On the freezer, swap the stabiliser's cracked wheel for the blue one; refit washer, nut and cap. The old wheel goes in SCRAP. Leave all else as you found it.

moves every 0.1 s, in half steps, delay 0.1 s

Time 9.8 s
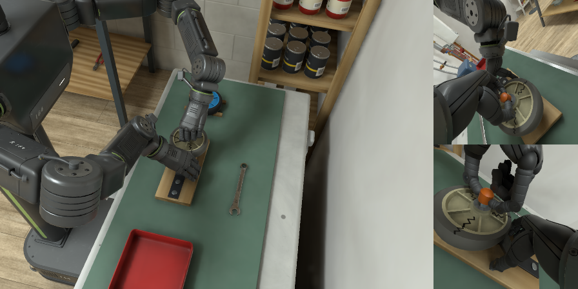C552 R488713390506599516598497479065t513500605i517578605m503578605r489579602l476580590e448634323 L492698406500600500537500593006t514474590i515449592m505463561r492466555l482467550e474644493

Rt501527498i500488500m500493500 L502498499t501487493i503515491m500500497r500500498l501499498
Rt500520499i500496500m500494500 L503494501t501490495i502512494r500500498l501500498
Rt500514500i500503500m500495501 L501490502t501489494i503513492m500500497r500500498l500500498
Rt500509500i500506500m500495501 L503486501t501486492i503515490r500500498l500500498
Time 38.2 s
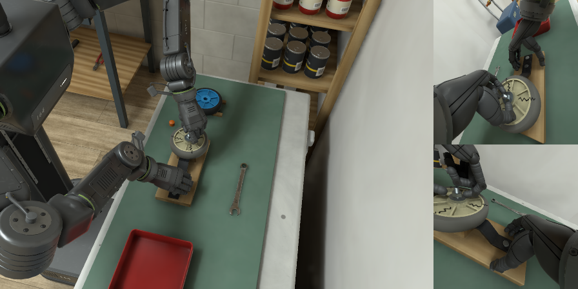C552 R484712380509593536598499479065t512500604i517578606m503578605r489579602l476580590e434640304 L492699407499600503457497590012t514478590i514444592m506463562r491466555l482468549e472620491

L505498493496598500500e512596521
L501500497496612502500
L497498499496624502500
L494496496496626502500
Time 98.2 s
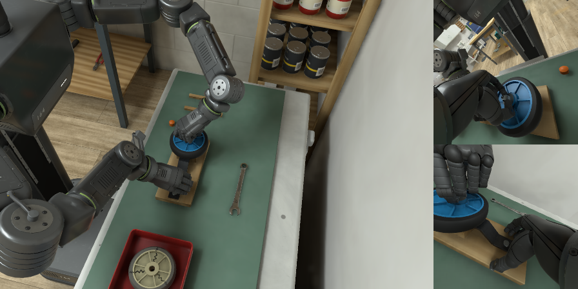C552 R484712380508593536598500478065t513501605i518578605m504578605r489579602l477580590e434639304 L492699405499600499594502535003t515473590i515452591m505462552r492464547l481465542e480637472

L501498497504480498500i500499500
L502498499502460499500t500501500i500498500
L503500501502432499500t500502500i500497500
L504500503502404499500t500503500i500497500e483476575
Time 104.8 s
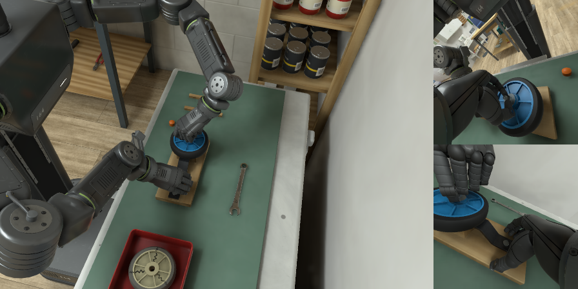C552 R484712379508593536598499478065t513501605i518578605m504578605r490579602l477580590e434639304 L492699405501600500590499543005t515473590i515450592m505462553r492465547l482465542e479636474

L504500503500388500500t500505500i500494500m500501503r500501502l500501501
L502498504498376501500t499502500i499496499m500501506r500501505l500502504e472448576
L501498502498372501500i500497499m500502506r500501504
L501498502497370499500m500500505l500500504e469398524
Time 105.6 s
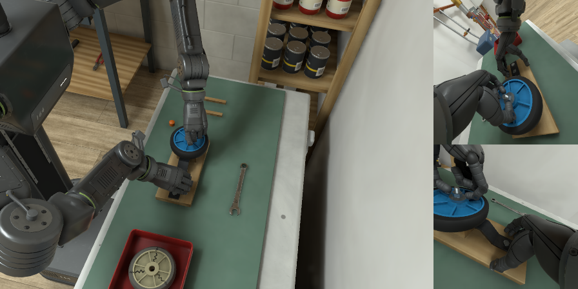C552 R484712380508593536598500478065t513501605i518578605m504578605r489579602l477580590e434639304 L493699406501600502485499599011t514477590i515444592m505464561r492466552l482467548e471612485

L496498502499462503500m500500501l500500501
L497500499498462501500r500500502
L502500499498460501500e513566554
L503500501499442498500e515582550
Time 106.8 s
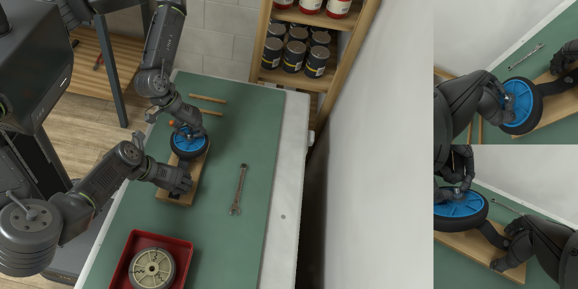C552 R484712380508593536598499478065t513501605i518578605m504578605r489579602l477580590e434639304 L492699407498600499400498499011t514477590i515444592m505464563r492466555l482467550e476617472

L498498501502436499500
L498498501502472499500
hold
hold
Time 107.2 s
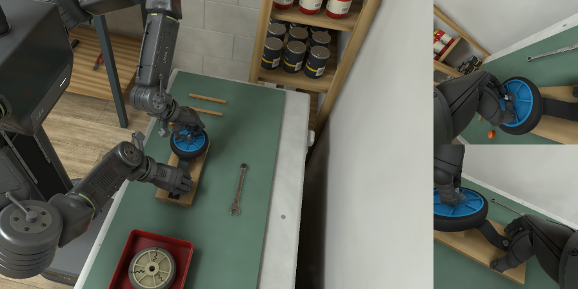C552 R484712379508593536598500478065t513501605i518578605m504578605r490579602l477580590e434639305 L492699407500600500411499455011t514477590i515444592m505464563r492466555l482467550e473609456

hold
L500500500500506500500t500497500i500503500
Rr496499500 L501500502500510500500t500495500i500505500
L501500502500512500500
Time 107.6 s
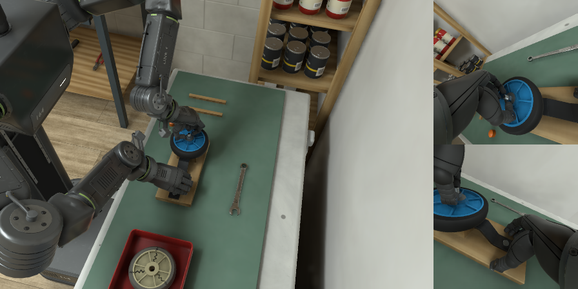C552 R484712379508593536598500478065t513501605i518578605m504578605r490579602l477580590e434639305 L492699407500600500411500455010t514477590i515445592m505464563r492466555l482467550e473609456

L501500502500514500500i500505500
L500500500500526500500t500502500i500505500
Rr496499501 L502500499500546500500t500503500i501505500
L503500501500576500500t501499499i501503498
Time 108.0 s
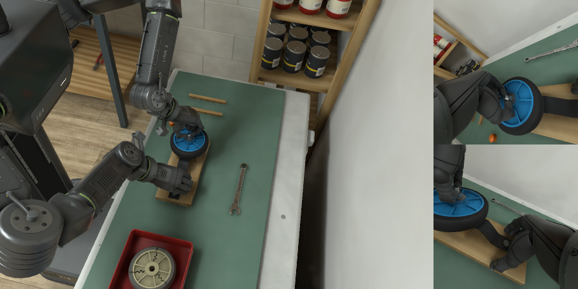C552 R484712379508593536598500478065t513501605i518578605m504578605r490579601l477580590e434639305 L492699407500600500407500463004t514474591i515450592m506464563r492466555l482467550e473609457

L502500499500602500500t501492496i502507495m500500498r500500498l500500498e507522601
Rr496499502 L499500498498618501500t501486493i502512491m500500497e510554635
L500500500498626501500t501486493i502513491r500500497l501500498e503572645
L502500499497628499500t503486493i502514491m500500497l501500498e493564632
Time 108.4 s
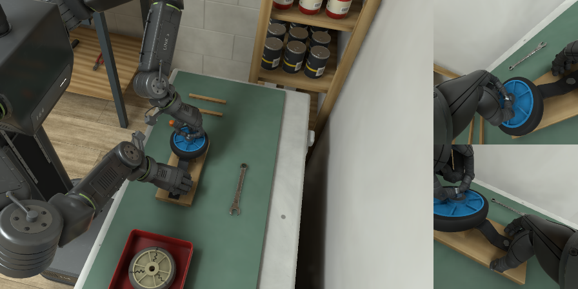C552 R484712379508593536598500478065t513501605i518578605m504578605r490579602l477580590e434639304 L493699406499600501401499515003t514473589i517452591m506464561r492466554l482467549e474611472

L500500500499626498500m500500497r500500498e485548603
L500502500499616498500i502515491r500500498l500500498e486536571
Rr496499501 L500502500498606501500t502486493m500500497r500500498l500500498e490516538
L500502500498596501500
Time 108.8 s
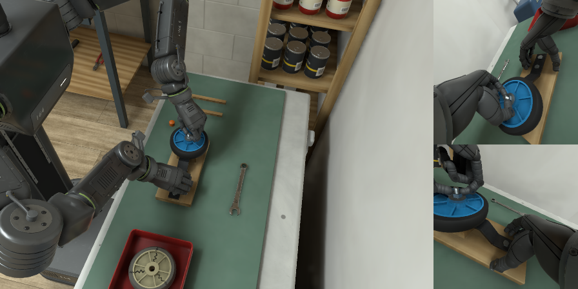C552 R484712379508593536598500478065t513501605i518578605m504578605r490578602l477580590e434639304 L493699406500600502437498577003t514473590i515451592m506464557r492466551l483467546e473620490

L502502499497588499500i503515491m500500497r500500498l500499498
L501502497497584499500
L501502497498588501500e513578509
Rr496499501 L499502498499602503500m500499499r500499499l500499499
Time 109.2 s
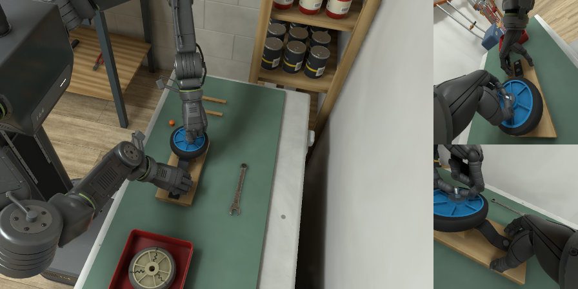C552 R483712380508593536598499479065t513501605i518578605m504578605r490579602l477580590e434639304 L493699406501600502486498599003t515472590i516451592m506464554r492466549l482466544e472623493

L499502498497616504500e524584466
L497502499497626504500
L496502497497630504500r499499499e529550417
L495502498500630504500e526516397
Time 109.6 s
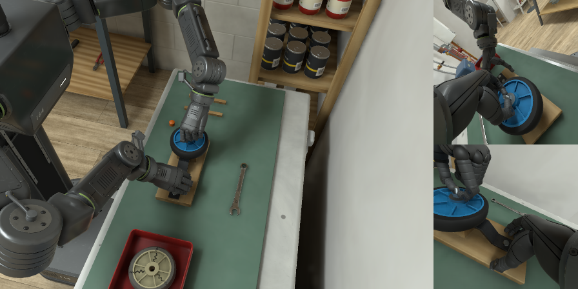C552 R484712380508593536598499478065t513501605i518578605m504578605r490579602l477580590e434639305 L493699405502600501547498588002t515472590i516451592m506463553r492465548l482465543e476636489

L495502498500618504500e520482393
L496500500500580504500
hold
hold
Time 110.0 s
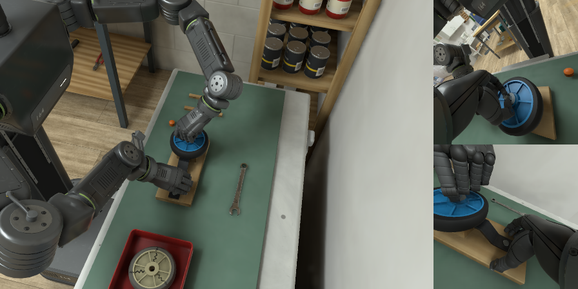C552 R484712379508593536598499478065t513501605i518578605m504578605r490579602l477580590e434639305 L492699405501600500592499539003t515472590i516451592m506463553r491465548l482465543e479636473

Rr495499501
hold
Lt502488494i503514491r500499499
L500502500500496500500t501494498i501507497
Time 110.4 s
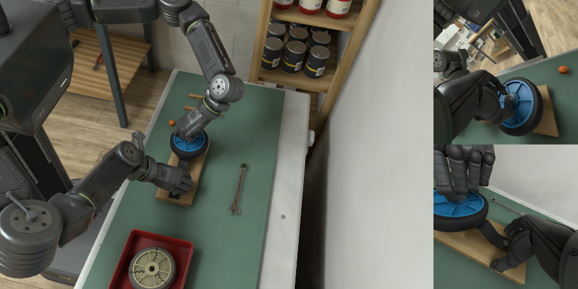C552 R484712380508593536598499478065t513501605i518578605m504578605r490579602l477580590e434639304 L492699405500600500594500534003t515472590i516451592m506463553r491465548l482465543e480636472

L500502500500492500500t500500499i501500500r500501500
L500502500500476500500t500501500i500499500r500501500
L500502500500456500500t500502500i500498500e496494533
L501500502500426500500t500503501i500498500
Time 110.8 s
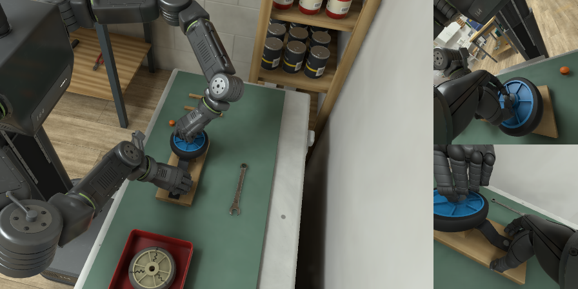C552 R484712380508593536598499478065t513501605i518578605m504578605r489579602l477580590e434639304 L492699405500600500592500539004t514473590i516450592m506463553r491465547l482465543e480636473

L503500501500400500500t500505501i500496500e483476575
L503498501500382500500t500504500i499494499m500501504r500500501l500501501
L503498501500374500500t500502500i499496499m500501506r500501505l500502504e473446568
L501498502497372499500m500501506r500501504l500501503
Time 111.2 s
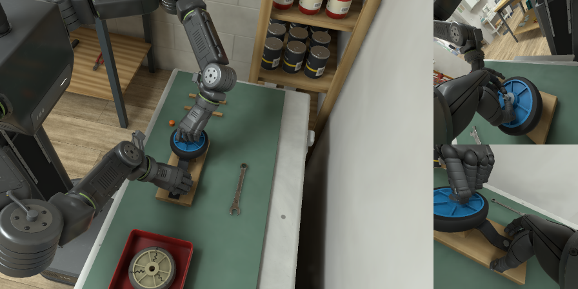C552 R484712380508593536598500478065t513501605i518578605m504578605r489579602l477580590e434639304 L493699405501600501561499579010t514477591i515446592m506463554r491465547l482465543e477632484

L500498500497372499500m500500505
Rr496499501 L497496499496394500500r500500502l500500501
L498494501496422500500l500500501e473380435
Rr497499501 L499496503498448501500m500500501r500500502e479420448
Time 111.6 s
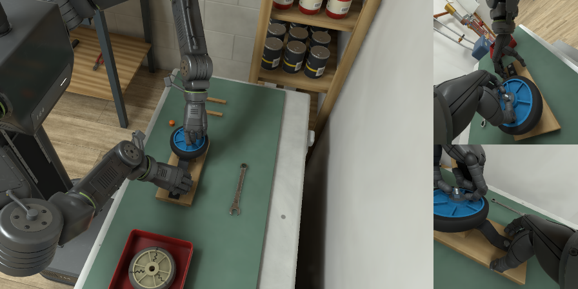C552 R484712380508593536598500478065t513501605i518578605m504578605r489579602l477580590e434639304 L493700406501600502500498600011t514478590i515444591m506464561r492466551l482466546e472615486

L496498502499460503500r500500502l501500501e490468478
L497500499499464503500l501500501
L500500500498462501500r500500502l500500501e510550548
L502500499499460498500l500500501e513568556
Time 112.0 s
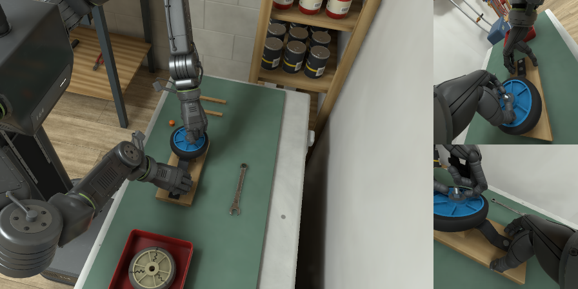C552 R484712380508593536598500478065t513501605i518578605m504578605r490579602l477580590e434639305 L492699406499600501466499594011t514478590i515444591m506464562r492466554l482467548e470606481

L503500501499440498500l500500501e515582550
L501498502499412498500
L501498502499388498500
L501496502499376498500l501500501e526534452
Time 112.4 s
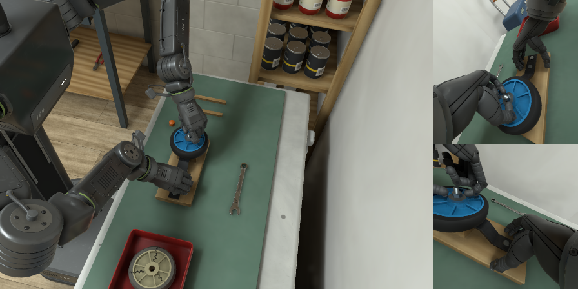C552 R484712380508593536598500478065t513501605i518578605m504578605r489579602l477580590e434639304 L492699406499600501438499578011t514478590i515444591m506464562r492466555l482467549e472618490

L500498500499372498500e525500408
L497498499501372497500e515456375
L495500498502370499500e499426345
L496500500502372499500e483422340
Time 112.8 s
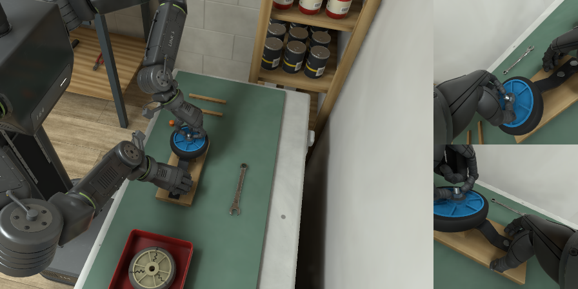C552 R484712380508593536598500478065t513501605i518578605m504578605r489579602l477580590e434639305 L493699407499600499401499516011t514478590i515444591m506464562r492466556l482467550e476620478

L496498500504400498500e479442377
L498498501504440498500
hold
Rr496498501
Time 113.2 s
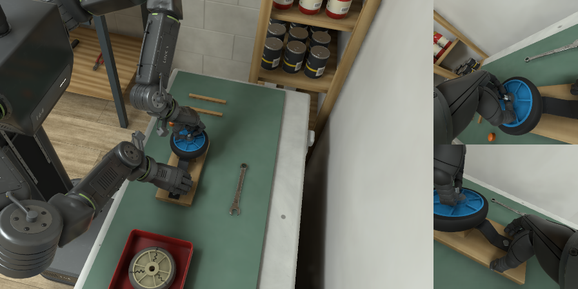C552 R484712379508593536598500478065t513501605i518578605m504578605r490579602l477580590e434639305 L492699406500600500410500457011t514478590i515444591m506464562r492466556l482467550e474610457

hold
hold
Rr496499501 L498500501500508500500t500496500i500504500
L498498501500514500500t500495500i500505500
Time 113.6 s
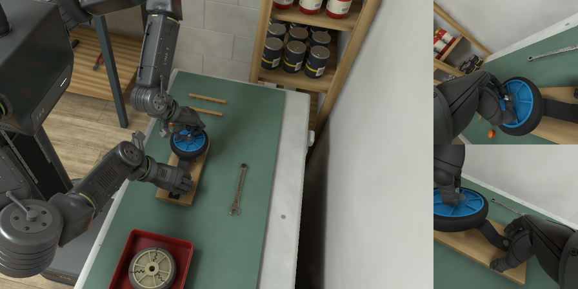C552 R484712379508593536598500478065t513501605i518578605m504578605r490579602l477580590e434639304 L492699407500600500411500454011t514478590i515444591m506464562r492466556l482467550e474610456

L499498503500516500500
L501500502500516500500i500505500
L501500502500526500500i500505500
Rr495498501 L502500499500546500500t500503500i501505500e498490528
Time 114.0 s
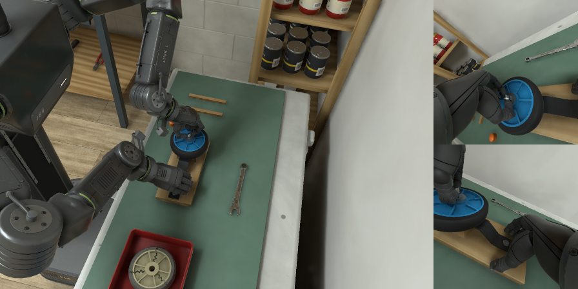C552 R484712379508593536598500478065t513501605i518578605m504578605r490579602l477580590e434639304 L492699407500600500408500462004t514473591i515449592m506464562r492466556l482467550e473609458

L502500499500580500500t500500499i500502499
L502502499498612501500t501493496i502507495m500500498r500500498l500500499e508534618
L499502498498634501500t501486493i502511492m500500497l500500498e510572659
L500502500498642501500i503512492r500500497e499578660
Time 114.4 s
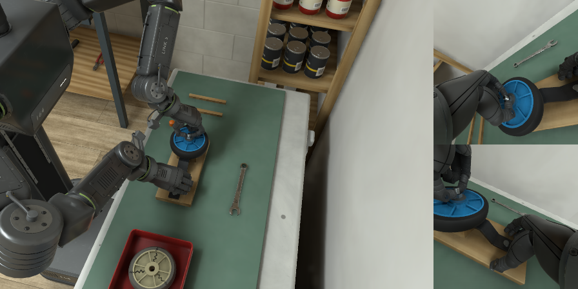C552 R484712380508593536598500479065t513501605i518578605m504578605r489579602l477580590e434639305 L493699407500600501400500492004t515474590i515451592m506464562r492466556l482467550e474609467

L502500499499644498500i501513492m500500497l500500498e487566630
L500502500499640498500t503488495r500500498l500500498e482532586
L500502500497624499500m500500497r500500498
Rr497499501 L502500499496602500500i503514491r500500498l501499498e492484506
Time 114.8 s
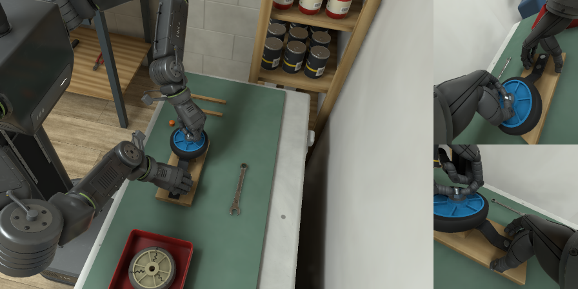C552 R484712380508593536598499479065t513501605i518578605m504578605r489578602l477580590e434639304 L492699406499600502434498575003t514472589i515450592m506464558r492466552l482467547e473620489

L504500498495586498500
L504500498497582499500i503515491m500500498r500500498l500500498
L503500496497596499500
L501502497499614503500
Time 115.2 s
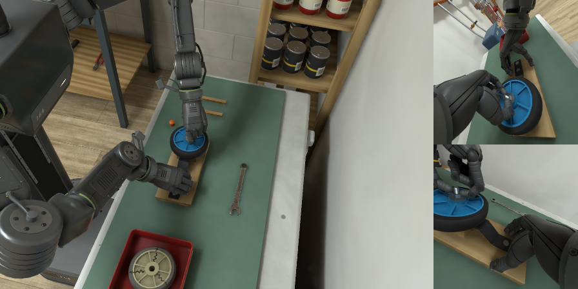C552 R483712380508593536598500479065t513501605i518578605m504578605r490579602l477580590e434639304 L493699406501600501484499599002t515472590i516450592m506464555r492466550l482466545e472621492

L498502496497630504500m500499499r500499498l500499499e527594460
L496502497498640505500
Rr496498502 L495502498498644505500e530542401
L495502498498642505500e525498381
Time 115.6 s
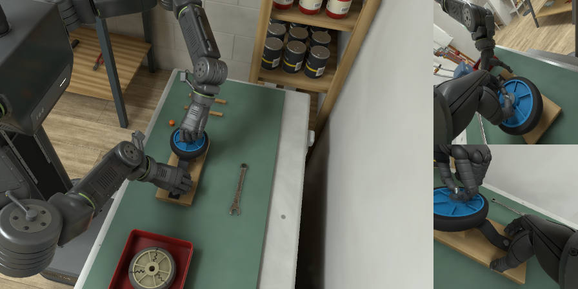C552 R483712380508593536598500478065t513501605i518578605m504578605r490579602l477580590e434639305 L493699406502600501552498585003t515472590i516450592m506463554r492466548l482465544e476636488

L495502498497604504500
L496500500499558503500
Lm500499499r500499499l500500499
hold
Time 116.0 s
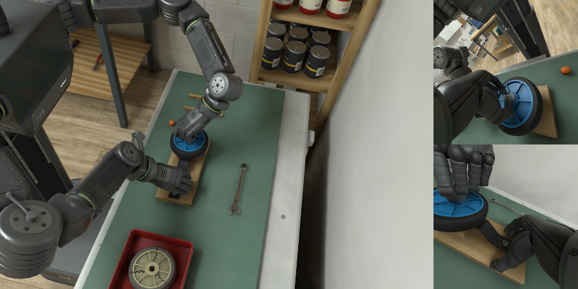C552 R484712379509593536598499479065t513501605i518578605m504578605r490578603l477580590e434639305 L492699405501600499593500537003t515472590i516451592m506463554r492466548l482465543e480636473

Rr495499501
Rr495499500
L498502501501498502500t501493497i501509495
L498502501501494502500t500499500i500501500e501496497
L500502500500482500500t500501500i500499500
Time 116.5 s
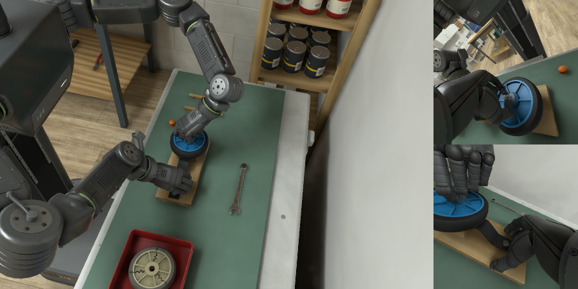C552 R484712380508593536598499478065t513501605i518578605m504578605r490579602l477580590e434639304 L492699405500600500594500534003t515472590i516451592m506462553r492465547l482465542e480636472

L500502500500462500500t500502500i500498500
L500500500500436500500t500503500i500497500
L503500501500408500500t500503500i500497500e485478570
L503498501500386500500t500503500i500496500m500500501r500500501l500500501
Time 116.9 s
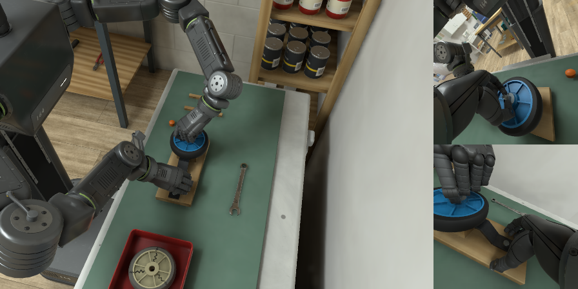C552 R484712380508593536598500479065t513501605i518578605m504578605r489579602l477580590e434639305 L492699405501600500586499551006t515474590i516449592m506462553r492465547l482465542e479635476

L501498502498376501500i499496500m500501504r500501503l500500502e473452577
L501498502498372501500t500501501m500500505l500501502
Rr496499502 L500498500498372501500t500501501m500500505r500501505l501502504
L497498499497386499500m500500505l500501502
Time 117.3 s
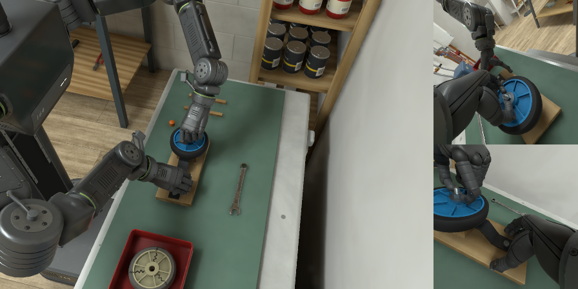C552 R484712380508593536598500478065t513501605i518578605m504578605r489579602l477580590e434639304 L493699406501600501533498594011t515477590i515444592m506463556r492466549l481465544e475627488

L498496501496414500500l500500502e472374442
Rr497498501 L499494503496440500500m500501503r500500502l500500501e476404441
L499496503499456503500e486452467
L497498499499462503500r500500502l501501503e499504507
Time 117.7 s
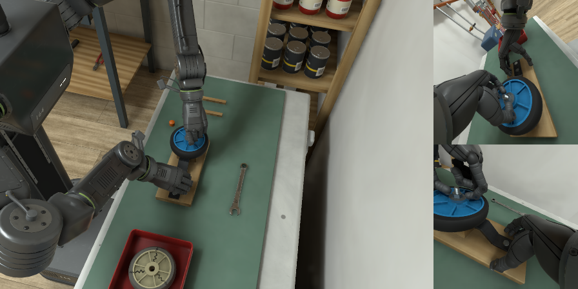C552 R483712380508593536598499478065t513501605i518578605m504578605r490579602l477580590e434639305 L493699406501600501478500598012t514477591i515444592m506463561r492466553l482467547e470607482

L497500499500464500500
L502500499499462498500e513566554
L503500501499448498500e514580553
L501500502500420500500
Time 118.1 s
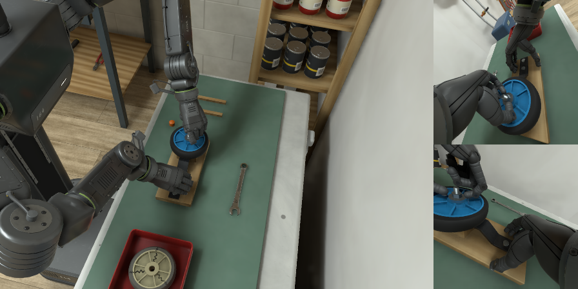C552 R484712380508593536598499478065t513501605i518578605m504578605r490578602l477580590e434639304 L492699406500600501458499591011t514477591i515444592m506463562r492466555l482468550e471611486

L501498502499394498500
L501496502499378498500e525542459
L500496500498372496500e526512425
L497498499499372498500e519472382
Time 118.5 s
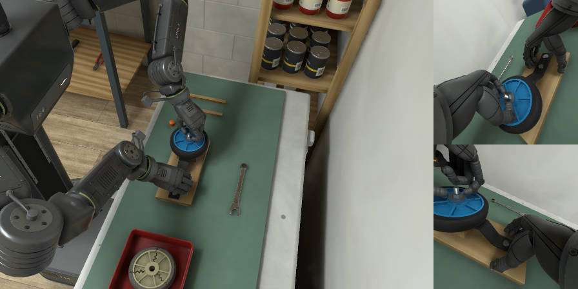C552 R484712380508593536598500478065t513501605i518578605m504578605r489579602l477580590e434639304 L493699407499600501417499556011t514477591i515444592m506463562r492466555l482468550e474622488

L495500498502372499500e505436353
L496500500502372499500e485414336
L496498502504388498500e474424353
Rr496499501 L498498501503428496500
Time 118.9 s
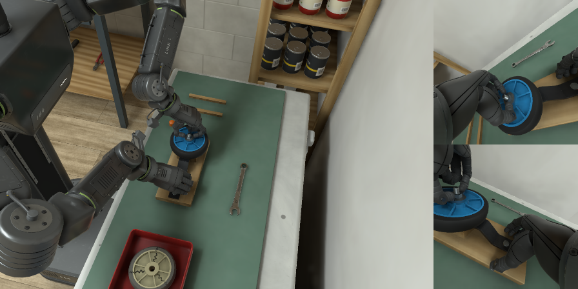C552 R484712380508593536598500478065t513501605i518578605m504578605r490578602l477580590e434639305 L492699407499600499401498485011t514477591i515444592m506463562r492466555l482468550e476615467

hold
hold
hold
hold
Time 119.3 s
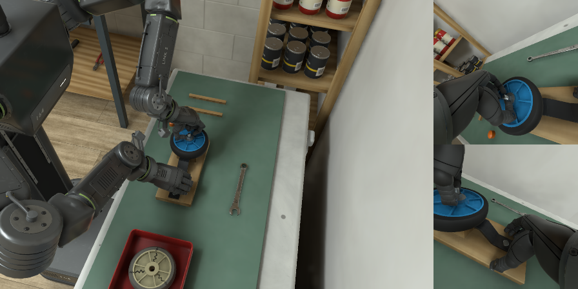C552 R484712379508593536598500479065t513501605i518578605m504578605r490579602l477580590e434639305 L492699407500600500411500455011t514477591i515444592m506463562r492466555l482468550e473609456

L500500500501510502500t500498500i500503500
L500498500501520502500t500495500i500506500
L501498502501520502500
L501500502500520500500i501506500e498492510
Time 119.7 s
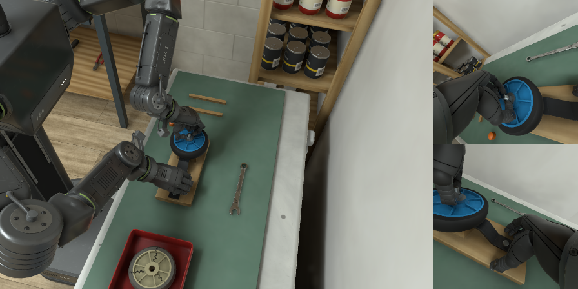C552 R484712380508593536598500478065t513501605i518578605m504578605r490579602l477580590e434639305 L492699407500600500409500459008t514475591i515446592m506463562r492466555l482468550e473609456

L500500500500528500500i501506500
L502500499500546500500t500503500i501506500
L502500499498580501500t500499498i500503497e504508573
L499502498499612503500t501492496i502508494m500500498r500500498l500499498e513548629
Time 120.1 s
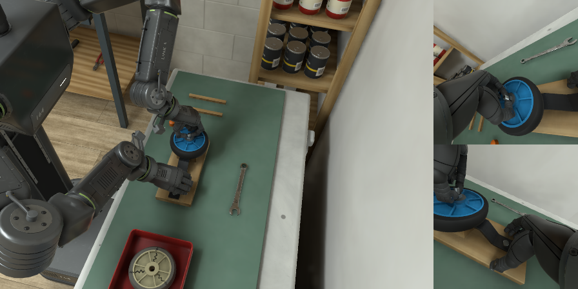C552 R484712380508593536598500478065t513501605i518578605m504578605r490579602l477580590e434639305 L492699407500600501403500475004t515474591i515452593m506463562r492466555l482468550e473607459

L499502498498634501500t502486493i503512491m500500497l500500498e511578661
L500500500499642498500i503513491r500500497e499582658
L500500500499644498500t502486493i503515490m500500497l501500498e486560624
Rr496499501 L500502500499642498500r500500498
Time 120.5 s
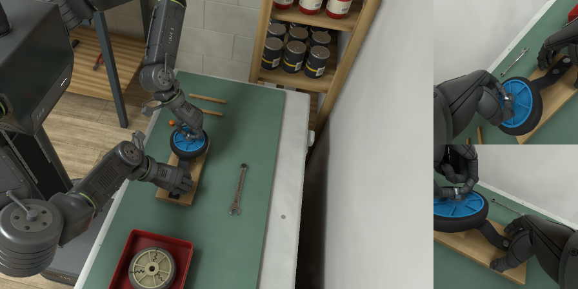C552 R484712380508593536598500478065t513501605i518578605m504578605r489578602l477580590e434639304 L493699406498600501410498544003t515473590i515451592m506463559r492466553l482467548e474616482

L499502498497624499500m500500497r500500498l501500498e485478520
L502500499495600498500r500500498l500500498e495492507
L503500496495582498500e503538521
L503500496497584499500m500500498r499500498l500500498
